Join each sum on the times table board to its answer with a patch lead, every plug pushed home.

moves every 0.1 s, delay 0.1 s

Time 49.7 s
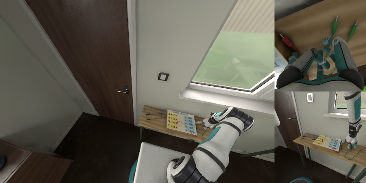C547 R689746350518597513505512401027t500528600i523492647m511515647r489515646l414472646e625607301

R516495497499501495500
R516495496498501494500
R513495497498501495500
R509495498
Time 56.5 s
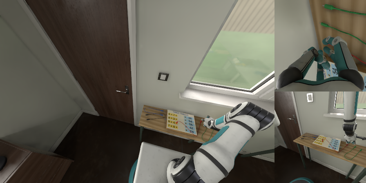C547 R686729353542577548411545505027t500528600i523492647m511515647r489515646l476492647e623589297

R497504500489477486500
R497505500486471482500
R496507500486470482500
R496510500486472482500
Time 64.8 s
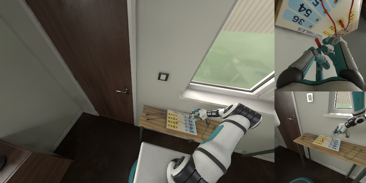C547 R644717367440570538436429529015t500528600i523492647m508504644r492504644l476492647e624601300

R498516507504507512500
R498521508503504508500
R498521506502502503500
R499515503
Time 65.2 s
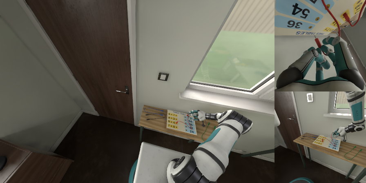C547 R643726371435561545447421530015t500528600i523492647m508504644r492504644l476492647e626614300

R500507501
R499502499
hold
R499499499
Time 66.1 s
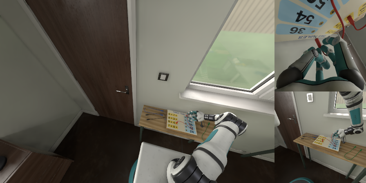C547 R643730371433558546450418529015t500528600i523492647m508504644r492504644l476492647e626622300

R499503500
hold
hold
hold
R500500499
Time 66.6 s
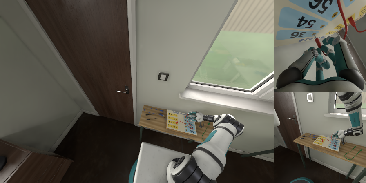C547 R643731372433557547450418529015t500528600i523492647m508504644r492504644l476492647e626623300

R500502498
R499503498
R499503499
R499502500
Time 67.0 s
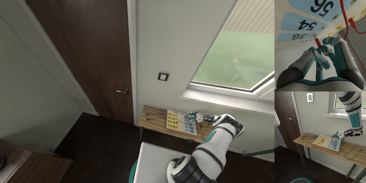C547 R643732371432557547451418529015t500528600i523492647m508504644r492504644l476492647e626625299

R499502499
hold
R499501499
hold
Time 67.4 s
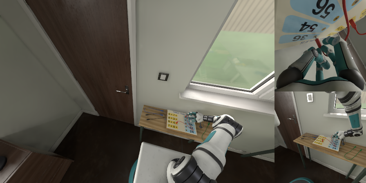C547 R643733371433557547450418529016t500528600i523492647m508505644r491504644l476492647e626626299

hold
R499503499
R500505498
R501507497
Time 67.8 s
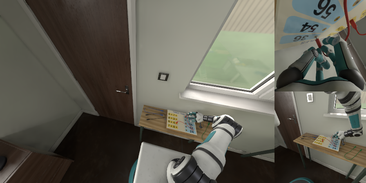C547 R644734371433557547450418529016t500528600i523492647m508506644r491505645l476492647e626627299

R501507497
R501508497500500500500
R500509498m492494495
R499510498m492492494r509492494
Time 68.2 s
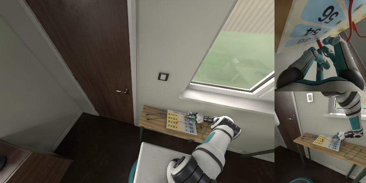C547 R645736371432556547451417528021t500528600i523492647m508511646r491510647l476492647e627631299

R499510498m492490493r509490493
R499511498m492491494r509492494
R498511498
R498511498
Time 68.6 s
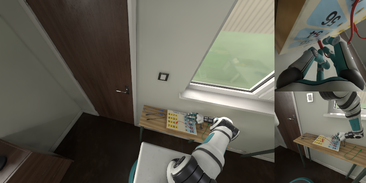C547 R646737371432556547451417528025t500528600i523492647m508515648r491514648l476492647e627633298

R498510499
R499507499
hold
R497503499
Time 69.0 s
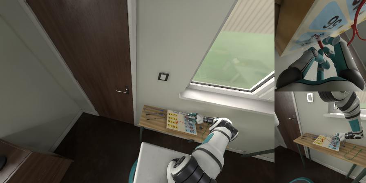C547 R646738371432556547451417528026t500528600i523492647m508515648r492514648l476492647e627635298

R496499500
R494495501
R494493501m492492494r509492494
R496494500m493496497r508497497
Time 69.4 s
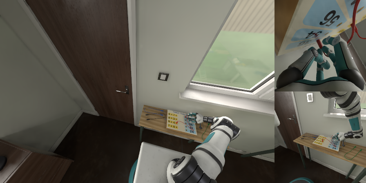C547 R644736371432557547451418529017t500528600i523492647m508508645r492507645l476492647e626629299

Rm494500498r507501498
R499498499m494502499
hold
Rm504506500r496506500
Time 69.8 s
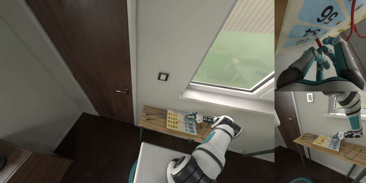C547 R644735371432557547451418529017t500528600i523492647m508507645r492507645l476492647e626628299

Rr495505500
Rm505505500r495505500
Rm505506500r495506500
Rm501503501r499503501
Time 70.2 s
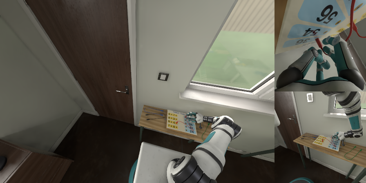C547 R644735371432557547451418529027t500528600i523492647m512513645r487513645l476492647e626628299

Rr501502502
Rm498500502
Rr502500501
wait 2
R502496498
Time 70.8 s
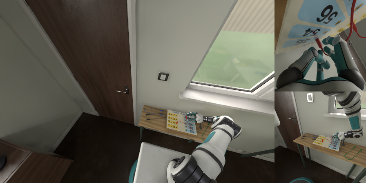C547 R644735371432557547451418529027t500528600i523492647m511515647r489515647l476492647e626629299

R505491495
R509484493
R509479491
R504475485499501502500
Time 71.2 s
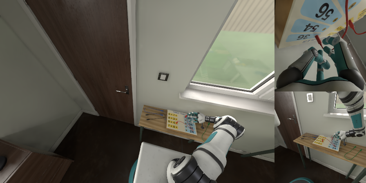C547 R647730368432557547451418529027t500528600i523492647m511514647r489515647l476492647e628624297

R497471479497502504500
R490464474495503506500
R484457472492502506500
R475454472485498503500
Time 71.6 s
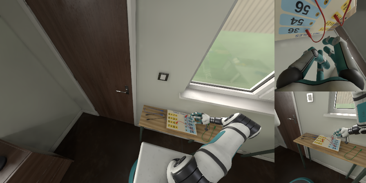C547 R644715358430555546458417537027t500528600i523492647m511514647r489515647l476492647e629604294

R466454476478493500500
R457458484473488495500
R451464491469485490500
R449472498469483485500
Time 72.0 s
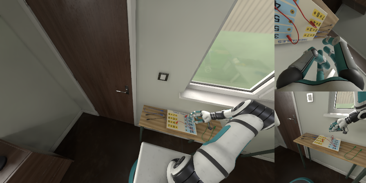C547 R627698350431571512447438558027t500528600i523492647m511515647r489515647l476492647e616579298

R449479503472482481500
R450486508475481477500
R450492511478481474500
R450498515483480471500
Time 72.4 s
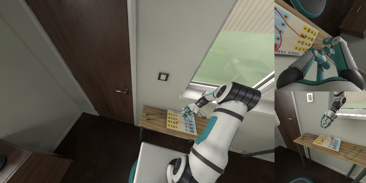C547 R607692351460586467418483555027t500528600i523492647m511515647r489515647l476492647e594567309

R450502518487480470500
R451507522492480469500
R452514524497480468500
R453521527502480469500
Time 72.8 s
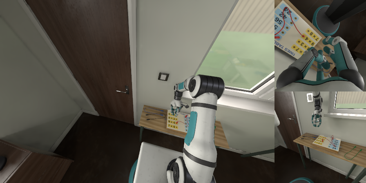C547 R588696360513586451409530528027t500528600i523492647m511515647r489515647l476492647e568568320

R456527531506481471500
R463533533510483476500
R470539534512486481500
R478544535512490486500
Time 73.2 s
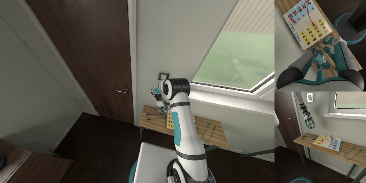C547 R573709375555578470421560512027t500528600i523492647m511515647r489515647l476492647e547582328

R485546535511494490500
R494547533509497495500
R500544530507500500500
R503533521505501502500
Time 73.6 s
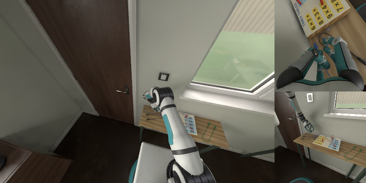C547 R569729390563575482426566516027t500528600i523492647m511515647r489515647l476492647e541605333

R504520512
R504509505502500501500
R503503501
hold
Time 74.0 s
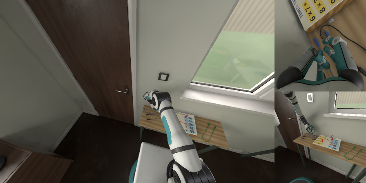C547 R569735394562576484426564518027t500528600i523492647m511515647r489515647l476492647e541612334

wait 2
R501499499
hold
R506502501
R516507505501498500500
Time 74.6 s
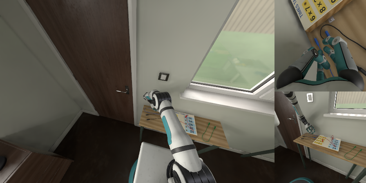C547 R569735394562577484426564518027t500528600i523492647m511515647r489515647l476492647e542613335

R522513507501496500500
R521517508500494500500
R516518505500494500500
R510513504l497501501
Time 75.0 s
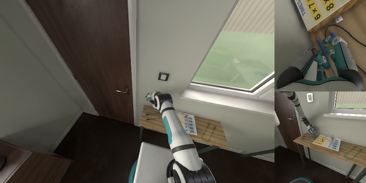C547 R577742397563577488425564514027t500528600i523492647m511515647r489515647l481492646e546619335

R505510504l491502502
R503509504l487503503
R502508503l486506503
R502505504l486507502
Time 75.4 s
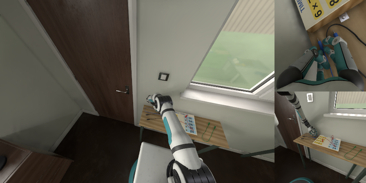C547 R579746398564576491425564513027t500528600i523492647m511515647r489515647l482492646e547623336

R501503504r501500499l487508501
Rm500501500
Rm500503501r501502500l488506501
Rm501505501r501503501l488504501
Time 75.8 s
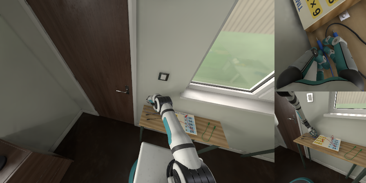C547 R579748398564577492425564514025t500528600i523492647m510513646r489513646l481496645e546623336

Rm501507502r501505502l489501502
Rm493494498r506494499l488499503
Rm492493496r508492496l487496504
Rm492493496r507493496l487495504
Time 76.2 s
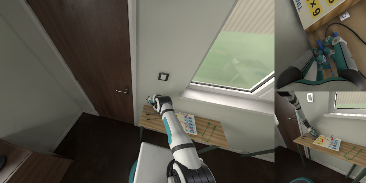C547 R579748398564577492424564514023t500528600i523492647m509511646r491512646l482495645e546623336

Rl486496504
Rl486499504
Rl486502503
Rl487505502
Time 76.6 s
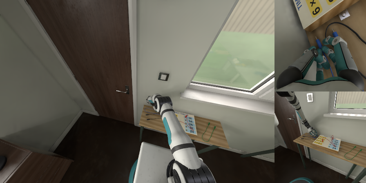C547 R579748398564577492425564514018t500528600i523492647m508507644r491508645l480490647e546623336

hold
hold
hold
Rm491492493r510492493l496500499
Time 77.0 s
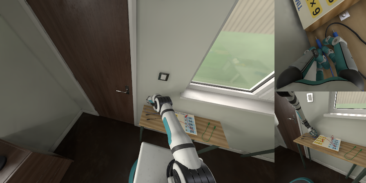C547 R579748398564577492425564514018t500528600i523492647m508507644r491508645l479493647e546623336

Rm490492493r511492492l493500499
Rm490493494r511493493
Rl490502501
Rl487504502
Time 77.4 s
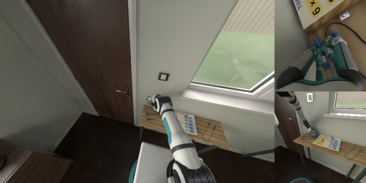C547 R579748398564577492425564513014t500528600i523492647m508502642r492503642l483492644e546623336

Rl483506504
hold
hold
hold
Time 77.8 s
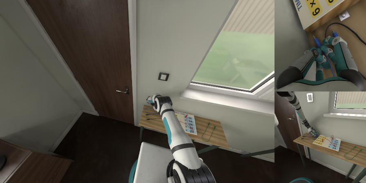C547 R579748398564577492425564514014t500528600i523492647m508502642r492502642l480494646e546623336

R502497505
R502494505
R502490506
R501484506
R501474505
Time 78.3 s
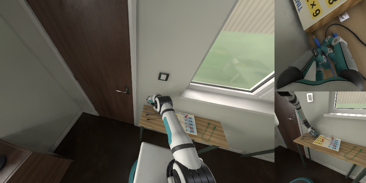C547 R579747397564577491425564513014t500528600i523492647m508501642r492502642l478499646e546621336

R502465503499501501500
R505461498501505504500
R508462492504509508500
R510468488507512510500l502489501
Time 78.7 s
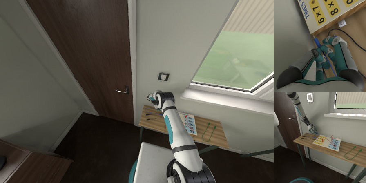C547 R580734395561579490423562516014t500528600i523492647m508501642r492502642l473500646e549605335

R509476486508513511500l507490500
R508481484508514511500l508492499
R508484485508514510500l503500499
R508486485508514510500
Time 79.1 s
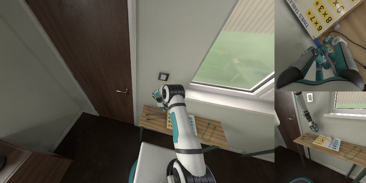C547 R583725390546588490420546538014t500528600i523492647m508501642r492502642l477489647e556589331

R508488485508514509500l499503500
R508489486509514509500
R508491486509514508500
R508491485508514508500
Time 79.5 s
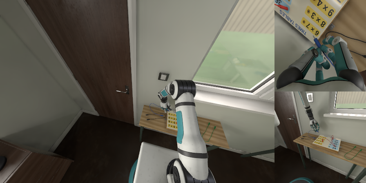C547 R586721384532595494425529559014t500528600i523492647m508501642r492502642l477492647e562578326

R507492486508515508500
R508493486508515507500
R508494486508515507500
R507494486508515507500
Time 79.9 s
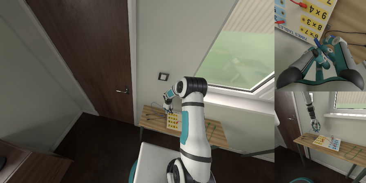C547 R588718379521598500438513577014t500528600i523492647m508501642r492502642l477492647e567571322

R507494486509515506500
R507495486509515506500
R507495486508515506500
R507495485509515505500
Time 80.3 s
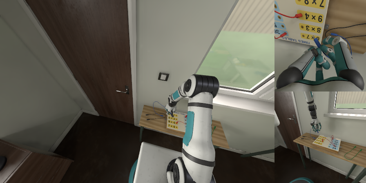C547 R591716373512599510459496591013t500528600i523492647m508501642r492502642l477492647e572565317

R508495483511514505500
R510495480513511504500
R511496476515508503500
R511496475516508502500
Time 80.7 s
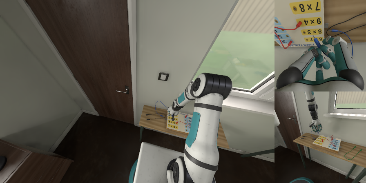C547 R594714367510597524475479594014t500528600i523492647m508501642r492502642l477492647e577560311

R511497477516510502500
R509499480513513503500
R507499484511515503500
R506499487509516503500
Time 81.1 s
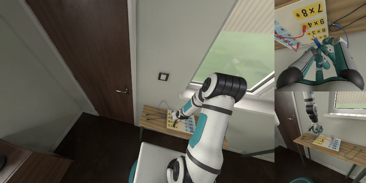C547 R598713359512590542492459591014t500528600i523492647m508501642r492502642l477492647e581558308

R505500487509517503500
R505501487509517503500
R505501487509517502500
R505501488509517502500
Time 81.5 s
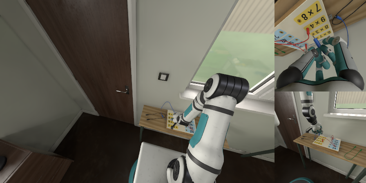C547 R601713354520584550516447583013t500528600i523492647m508501642r492502642l477492647e583560309

R505502488509516501500
R505503488509516500500
R504504487510517500500
R504504487511517498500
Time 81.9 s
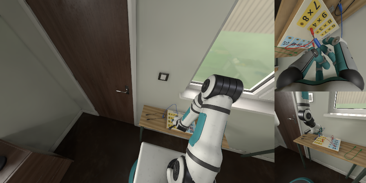C547 R603714349532578555536437569013t500528600i523492647m508501642r492502642l477492647e582565313

R505506488511516497500
R504508488511515496500
R504511489511514495500
R503519490509511495500
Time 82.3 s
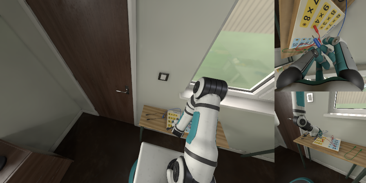C547 R606717344548567557546426548013t500528600i523492647m508501642r492502642l477492647e579576322

R503525492505507496500
R502522495
R501515498
R501508499
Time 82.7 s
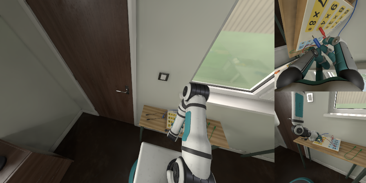C547 R607726342556561557547421539013t500528600i523492647m508501642r492502642l477492647e578590328

R501503499500501500500
R500500499
hold
hold
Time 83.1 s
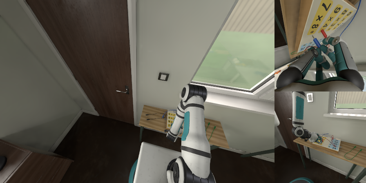C547 R607728342556561556547421539013t500528600i523492647m508501642r492502642l477492647e578591329

hold
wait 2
R502500498
hold
hold
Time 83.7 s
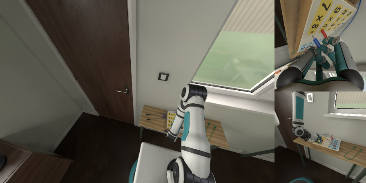C547 R607728342556561556547421539013t500528600i523492647m508501642r492502642l477492647e578591329

hold
R501501500502500498500
R502504501505500496500
R502506501506500496500
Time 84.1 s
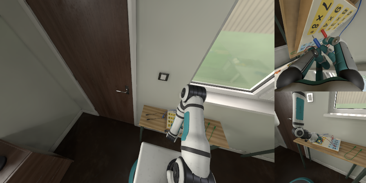C547 R608729342558557558545418536013t500528600i523492647m508501642r492502642l477492647e578594330

R501505500506500496500
R501503499
R501502499
hold
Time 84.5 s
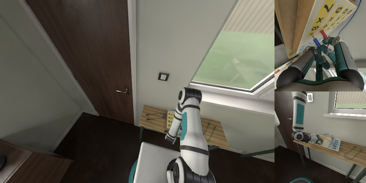C547 R608731342560552561542415532013t500528600i523492647m508501642r492502642l477492647e578600331

hold
hold
R499500499
R498502499
R499503499
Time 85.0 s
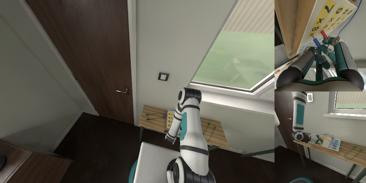C547 R607731343560552561542415532013t500528600i523492647m508501642r492502642l477492647e577601332

R500503499
R501502499
R501502499
R501502499
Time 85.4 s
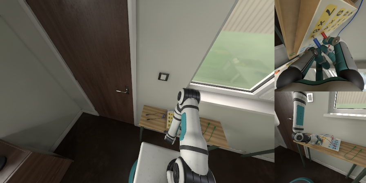C547 R608732343560552561542415532013t500528600i523492647m508501642r492502642l477492647e577602332

R500502499
R500501499
hold
hold
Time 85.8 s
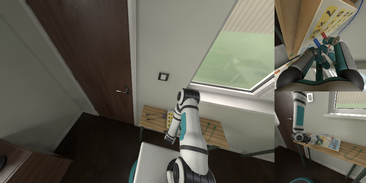C547 R607733343560552561542415532014t500528600i523492647m508501642r492502642l477492647e577602332

R500503498
R499505497
R498507496
R498507496
R499508496
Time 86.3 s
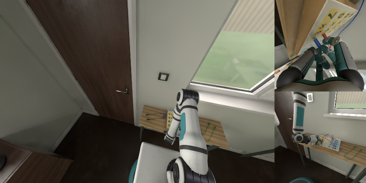C547 R607734342560552561541415531015t500528600i523492647m508504643r492505643l477492647e576605333

R499509497
R499509497m489492493r509492493
R500508497m489492492
R500508496r510490492
